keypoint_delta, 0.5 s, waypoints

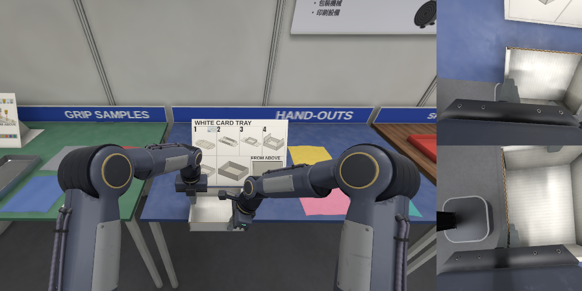R 44 679 409, -34 94 0, 0 0 100, 2. L -95 642 495, 0 100 -1, 100 0 0, 0. Base. Camera 1511, 0 61 80, 100 0 0

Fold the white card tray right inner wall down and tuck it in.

R500500500500500504500500495 L510467497515500497485500505 B500500500
